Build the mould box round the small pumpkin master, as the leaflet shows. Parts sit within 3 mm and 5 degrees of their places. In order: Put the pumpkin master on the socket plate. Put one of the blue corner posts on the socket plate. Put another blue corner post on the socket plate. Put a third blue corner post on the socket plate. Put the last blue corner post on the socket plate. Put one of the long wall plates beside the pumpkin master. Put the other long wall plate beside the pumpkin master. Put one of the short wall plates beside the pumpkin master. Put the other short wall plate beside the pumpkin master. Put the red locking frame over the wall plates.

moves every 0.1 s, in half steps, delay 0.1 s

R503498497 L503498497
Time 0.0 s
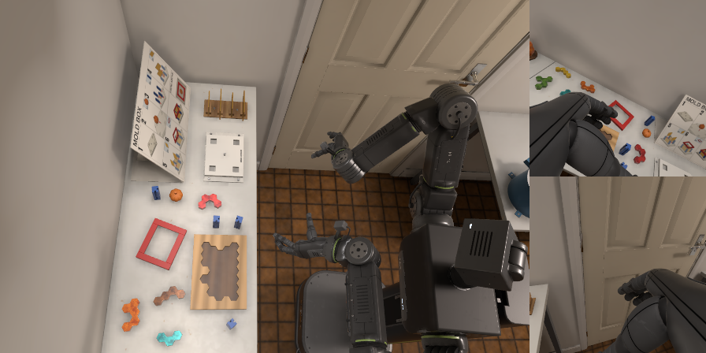C565 R581775404456584532559500581080t513490603i518589604m503590605r489590602l476588586e643696392 L550749328470552580581469550081t513510603i518411604m503410605r489410602l476412586e585714230

B503498502
B511494506
R500500500 L500500500 B521489511
B532483517
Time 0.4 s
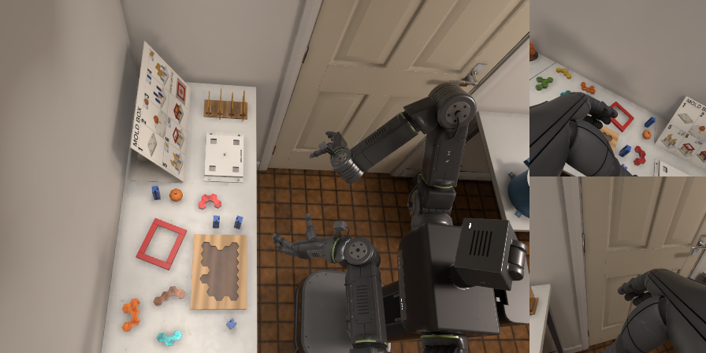C565 R578775404455583532558500581080t513490603i518589604m503590605r489590602l476588586e640696393 L549748327469551580580469551081t513510603i518411604m503410605r489410602l476412586e584714231

B541478522
B548475526
B552473528
B555472530
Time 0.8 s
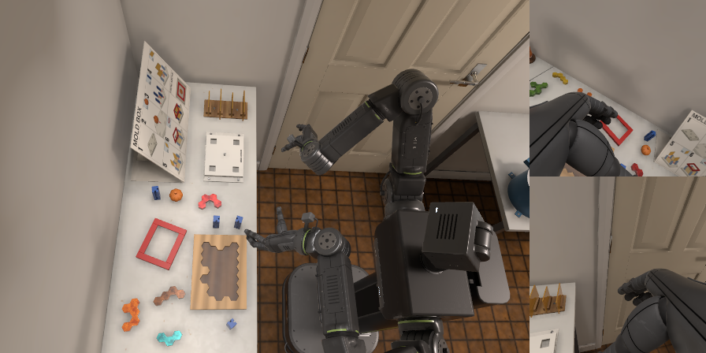C565 R553775409453584529553500585080t513490603i518589604m503590605r489590602l476588586e619696401 L528749331464552578577469556081t513510603i518411604m503410605r489410602l476412586e572714236

B555472530
B553473529
B548475526
B542478522
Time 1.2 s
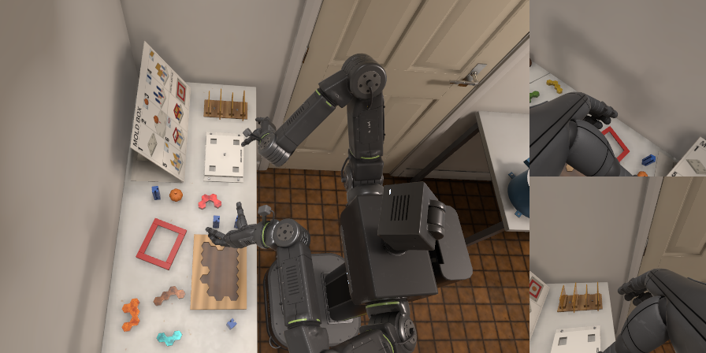C565 R521776411451584524545500589080t513490603i518589604m503590605r489590602l476588586e588696409 L503749332457552574571469563081t513510603i518411604m503410605r489410602l476412586e556714241

B533482518
B523488513
B512494507
hold
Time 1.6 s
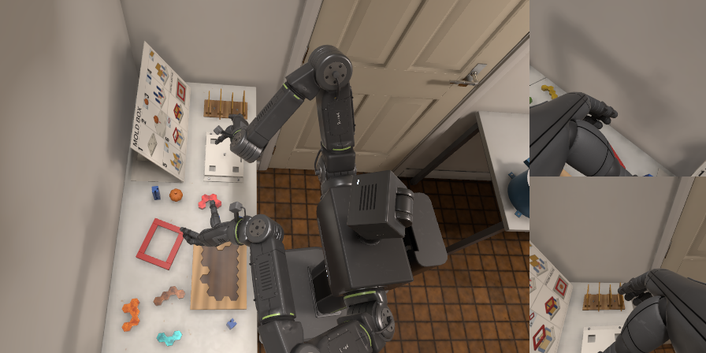C565 R504776412450584522541500591080t513490603i518589604m503590605r489590602l476588586e568696414 L489749331454552572568469566081t513510603i518411604m503410605r489410602l476412586e545714243

hold
hold
hold
hold
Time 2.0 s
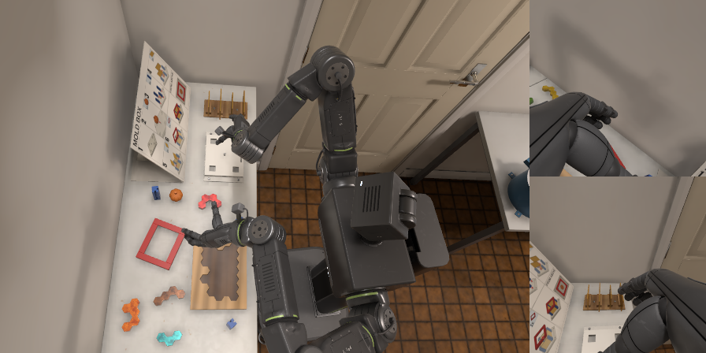C565 R505775411450584522541500591080t513490603i518589604m503590605r489590602l476588586e567696414 L491748331454552572568469566081t513510603i518411604m503410605r489410602l476412586e544714243

hold
hold
hold
hold
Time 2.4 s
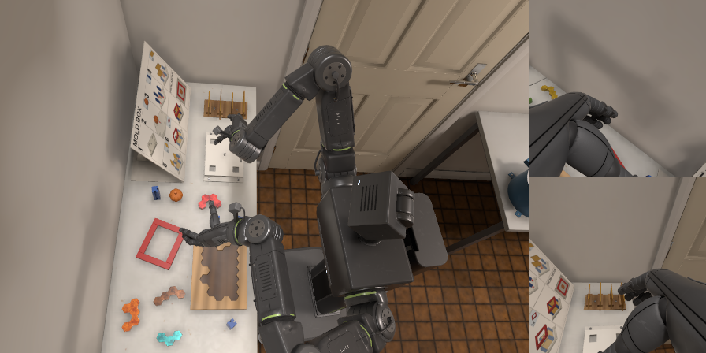C565 R504775412450584522541500591080t513490603i518589604m503590605r489590602l476588586e566696414 L490749331454552572568469566081t513510603i518411604m503410605r489410602l476412586e544714243

R502490498e496492499 L502492498e498494500
R500478498e496480499 L500480498e498480500
R500462498e496462499 L502462498e498464500
R504444499e500450500 L504444499e500450500
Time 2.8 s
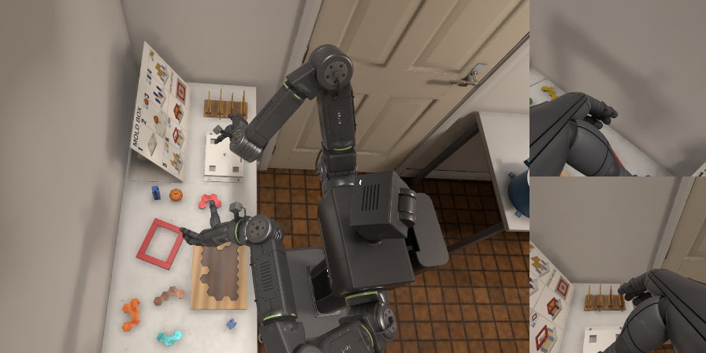C565 R504774412450584522541500591080t513490603i518589604m503590605r489590602l476588586e566695414 L490747331454552572568469566081t513510603i518411604m503410605r489410602l476412586e544713243

R506430499e506442499 L506430499e502440500
R506430499e504440499 L504430499e502440500
R504434497e500440498 L504434497e500442500
R502436498e498440498 L502436498e500442500
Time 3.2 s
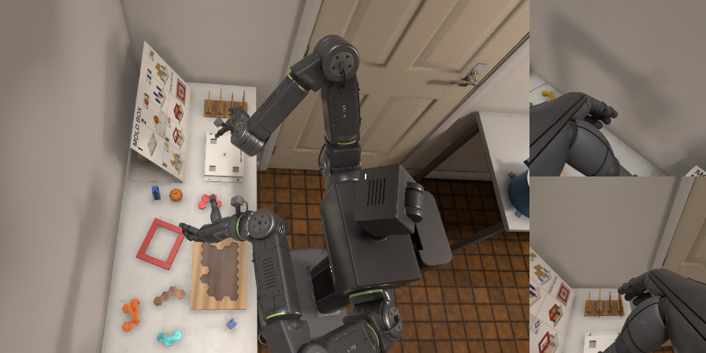C565 R504764412450584522541500591080t513490603i518589604m503590605r489590602l476588586e567687414 L490737331454552572568469566081t513510603i518411604m503410605r489410602l476412586e545705243

R500438498e498440498 L502440498e500442500
R502440498e498442500 L502440498e500442500
R504442499e496444501 L504442499e498444500
R504442499e496442501 L504442499e498444500
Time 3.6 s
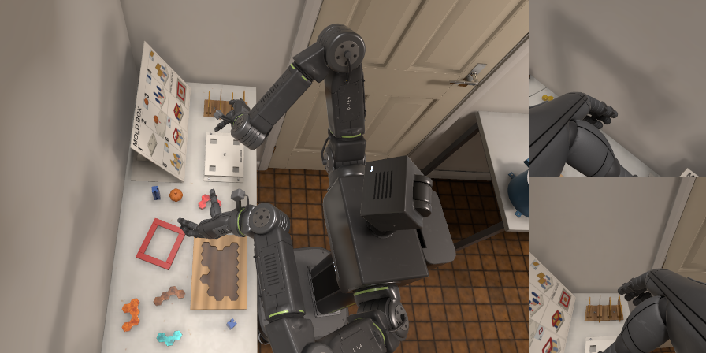C565 R504754412450584522541500591080t513490603i518589604m503590605r489590602l476588586e568678414 L490728331454552572568469566081t513510603i518411604m503410605r489410602l476412586e545696243

R504440499e496442499 L504440499e498442500
R502440498e496440499 L504440497e500442500
R502442498e496442499 L504442497e498444500
R504450497e489444498 L504452497e496448499
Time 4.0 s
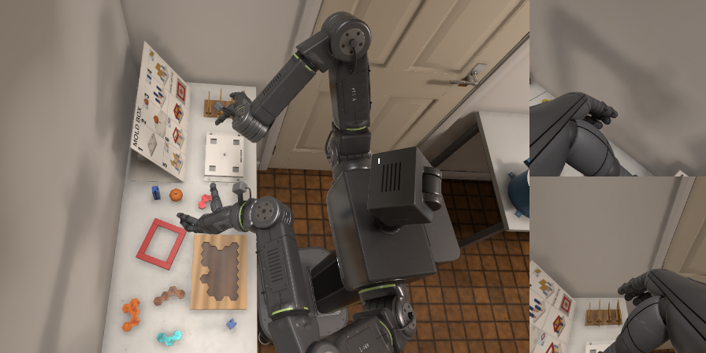C565 R504746412450584522541500591080t513490603i518589604m503590605r489590602l476588586e567669414 L490719331454552572568469566081t513510603i518411604m503410605r489410602l476412586e545687243

R504466497e489458498 L504466497e496460501
hold
hold
hold
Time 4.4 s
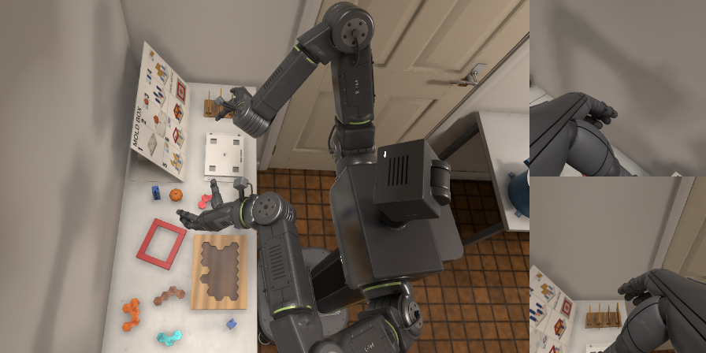C565 R504741412450584522541500591080t513490603i518589604m503590605r489590602l476588586e566662414 L490714331454552572568469566081t513510603i518411604m503410605r489410602l476412586e544680243

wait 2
Rr500499500
Ri501500500m501500500r500483501l501493503
Ri502500500r501456489l503469505
Rm502500500r502448464l506449488
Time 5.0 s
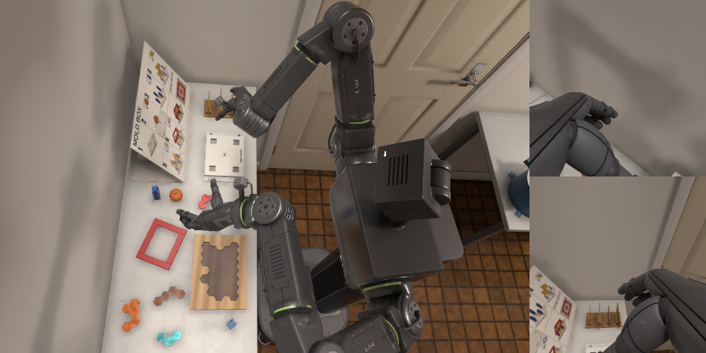C565 R504740412450584522541500591080t513490603i518589604m504590605r489585603l477586587e566661414 L490714331454552572568469566081t513510603i518411604m503410605r489410602l476412586e544679243

Rr502465456l505455464
Rr501488467l505479461
hold
Rr500500496l500500494
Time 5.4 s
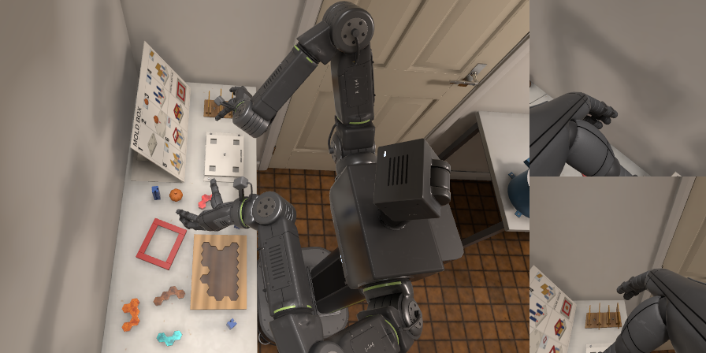C565 R504740412450584522541500591080t513490603i520589604m505590605r492533560l483532558e566661414 L490714331454552572568469566081t513510603i518411604m503410605r489410602l476412586e544679243

Rl500500498
R503502495496500499500r500501499
R503516487485500499500
R505536474469502498500e495518526
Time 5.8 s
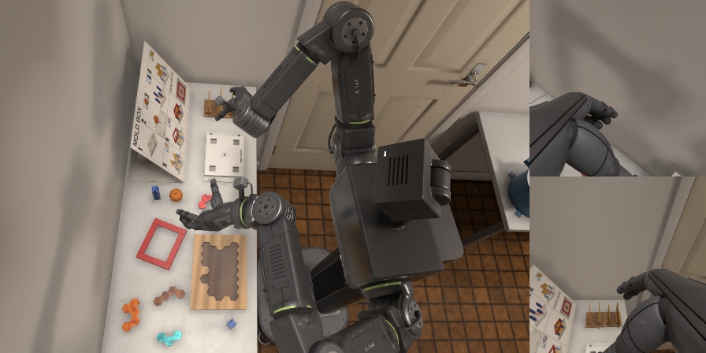C565 R504741411450584521541501591080t513489603i520589604m505590605r492534556l482533551e566661414 L490714331454552572568469566081t513510603i518411604m503410605r489410602l476412586e544679243

R505558454448502496500e494530542
R504576432425504495500e493544557
R503584403403506497500e494562573
R497580374384512499500e497582586
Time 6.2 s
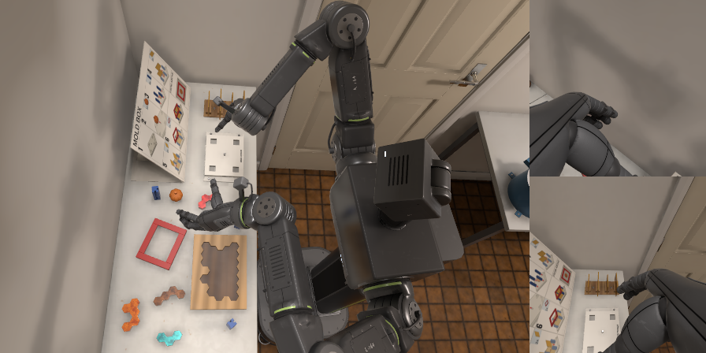C565 R504750404452588498543525587080t513489603i520589604m506590605r491534556l482533550e566665419 L490714331454552572568469566081t513510603i518411604m503410605r489410602l476412586e544679243

R487560347364518503500e499604596
R473528330349526508500e502626602
R455486330336538515500e509646602
R432442348326552519500e511668596
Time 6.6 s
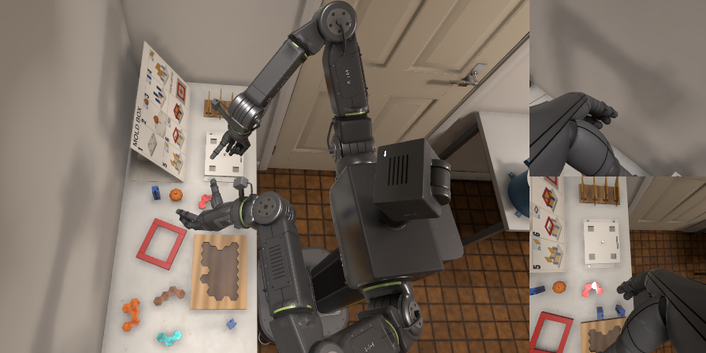C565 R502759379448567446549574546080t513489603i520589604m506590605r491534556l482533550e565678432 L490714331454552572568469566081t513510603i518411604m503410605r489410602l476412586e544679243

R406406391320570520500e518692588
R382386453320590518500e523712573
R366394525322610510500e527724554
R363430597330626496500
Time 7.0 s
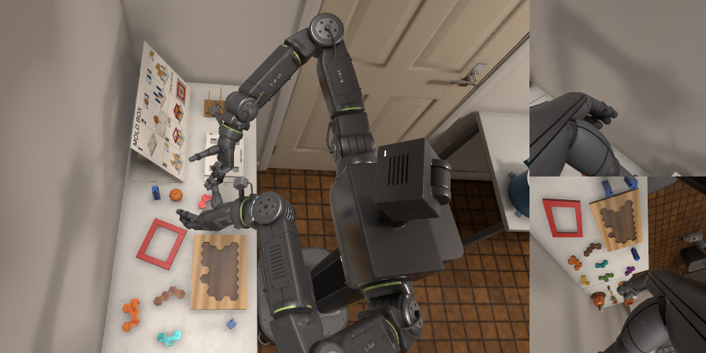C565 R487744362421501439540577450080t513489603i520589604m506590605r491534556l482533550e566703446 L490714331454552572568469566081t513510603i518411604m503410605r489410602l476412586e544679243

R375496656342636477500e537738501
R401574687354640454500e541738473
R442656687368636431500e546730448
R483718659382626414500e544718424 L504500497
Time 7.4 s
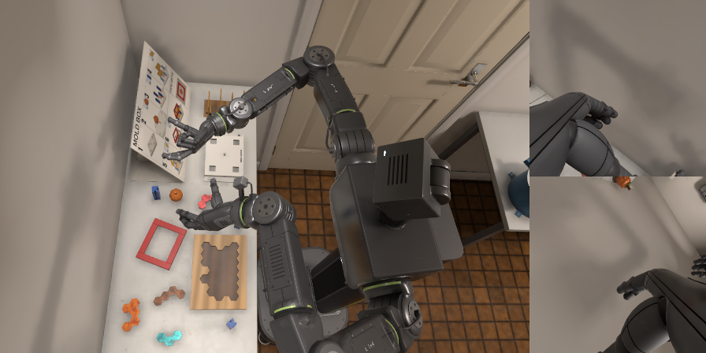C565 R466742386401490513486506401080t513489603i520589604m506590605r491534556l482533550e571737448 L490714331454552572568469566081t513510603i518411604m503410605r489410602l476412586e544679243

R515744611404606409500e535700401
R528734560425582413500e517678384
R527704513445558421500e499654374
R519672474457536429500e481630367
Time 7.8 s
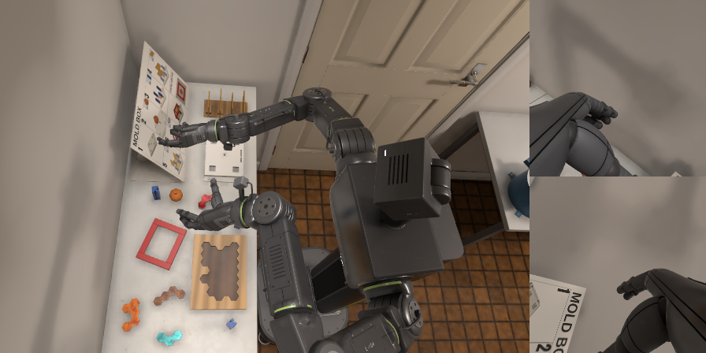C565 R467779406431549553432480429080t513489603i520589604m506590605r491534556l482533550e578769436 L490714331454552572568469566081t513510603i518411604m503410605r489410602l476412586e544679243

R515644442465520438500e469608368
R512620418468506445500e464586373
R511596406472496453500e464566385
R511574404476490460500e467548399
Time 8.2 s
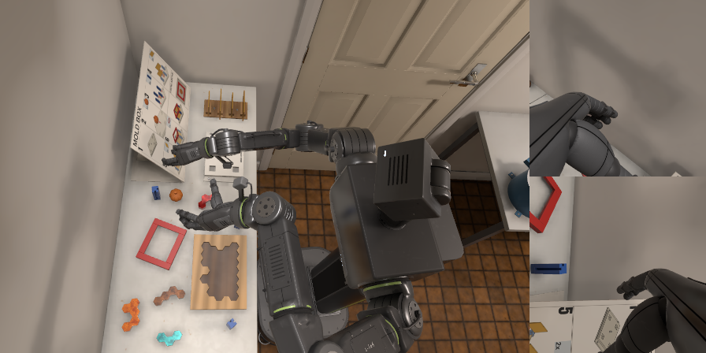C565 R470803399458577548420493440080t513489603i520589604m506590605r491534556l482533550e575787417 L490714331454552572568469566081t513510603i518411604m503410605r489410602l476412586e544679243

R511554414479488469500e473534418
R510536431483488479500e479522437
R506520452489492486500e486514460
Re489506478
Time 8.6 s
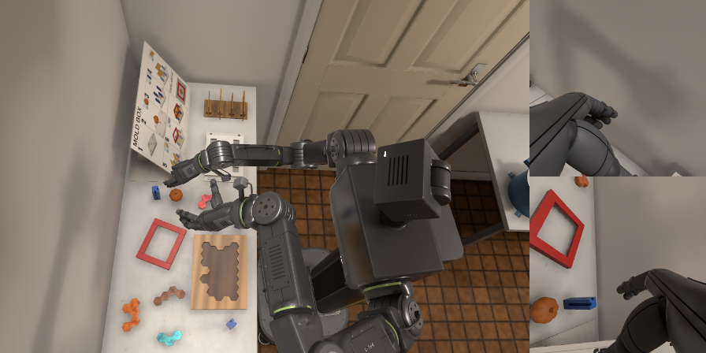C565 R471812386469588537423499436080t513489603i520589604m506590605r491534556l482533550e571794403 L490714331454552572568469566081t513510603i518411604m503410605r489410602l476412586e544679243

R503502487497498496500
hold
hold
R502498500
hold
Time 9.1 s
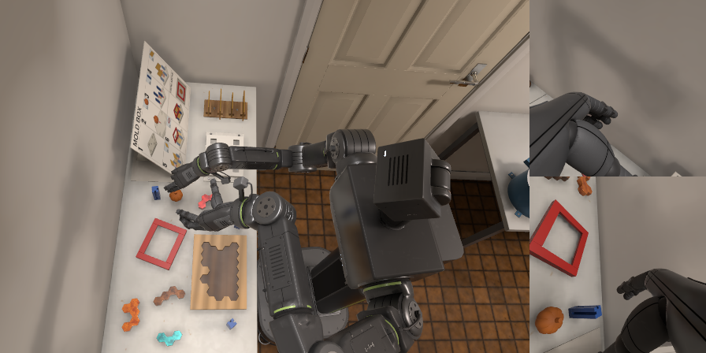C565 R472813383471589534424500435080t513489603i520589604m506590605r491534556l482533550e570795400 L490714331454552572568469566081t513510603i518411604m503410605r489410602l476412586e544679243

hold
hold
R504496499
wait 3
R496518499t500503501i500495501m500497500
R487538498t500505501m500495500
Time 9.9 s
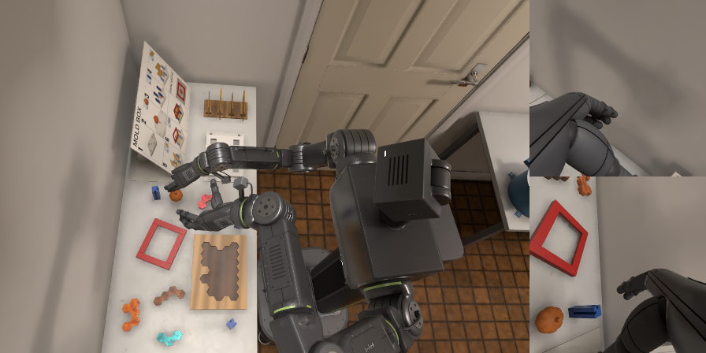C565 R472813384471589534424500435080t513490603i520589604m506590605r491534556l482533550e570795400 L490714331454552572568469566081t513510603i518411604m503410605r489410602l476412586e544679243

R477562499m500495500
R471576498t500505501i500497500
R469580498t500501500i500499500
R473580499
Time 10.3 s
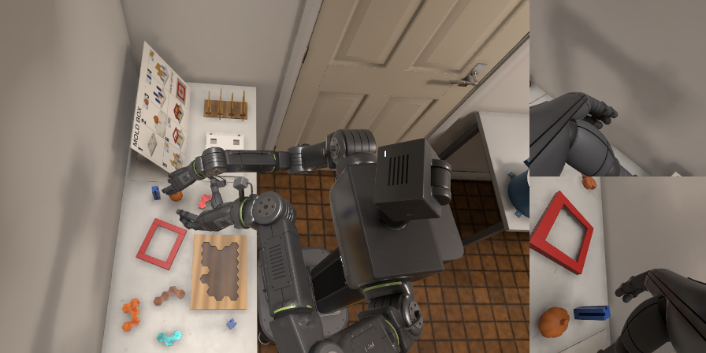C565 R468822384471589534424500435075t513495605i520583605m505584605r491534556l482533550e569795399 L490714331454552572568469566081t513510603i518411604m503410605r489410602l476412586e544679243

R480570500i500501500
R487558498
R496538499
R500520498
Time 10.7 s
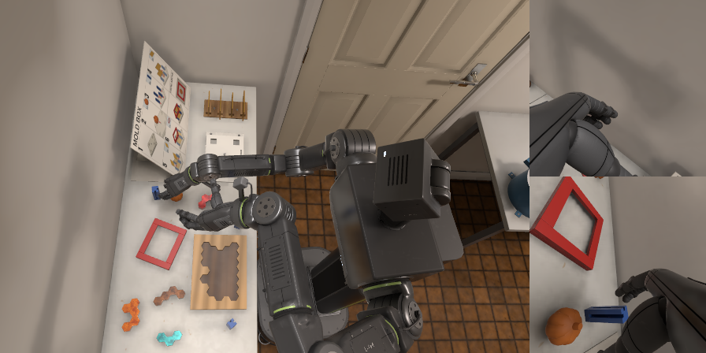C565 R464833384471589534424500435076t513495604i520583605m505584605r491534556l482533550e567795397 L490714331454552572568469566081t513510603i518411604m503410605r489410602l476412586e544679243

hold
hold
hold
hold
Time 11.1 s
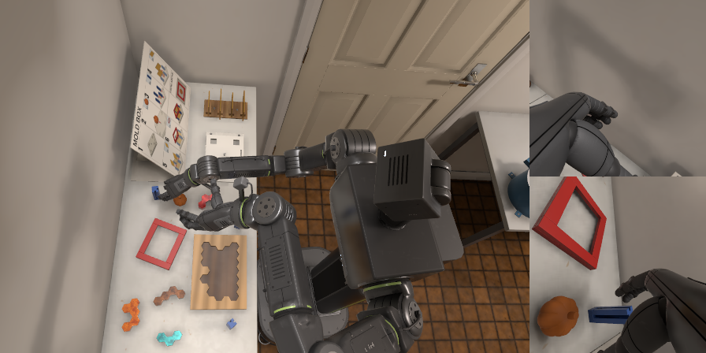C565 R464835383471589534424500435076t513495604i520583605m505584605r491534556l482533550e567795396 L490714331454552572568469566081t513510603i518411604m503410605r489410602l476412586e544679243

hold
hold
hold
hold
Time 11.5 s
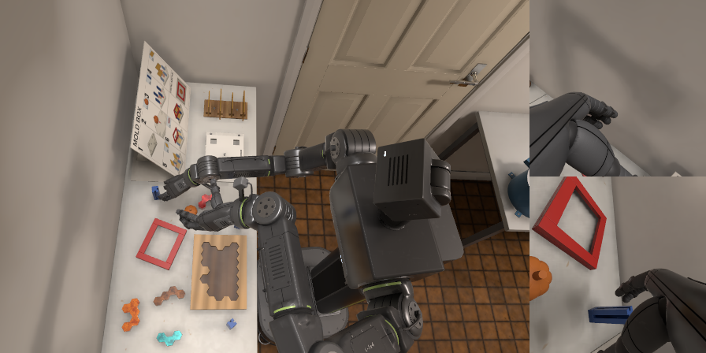C565 R464835383471589534424500435076t513495604i520583605m505584605r491534556l482533550e567795396 L490714331454552572568469566081t513510603i518411604m503410605r489410602l476412586e544679243

R513496491500484500500
R523494481500468500500
R532492475500456500500e512486547
R535492472500450500500e508484549
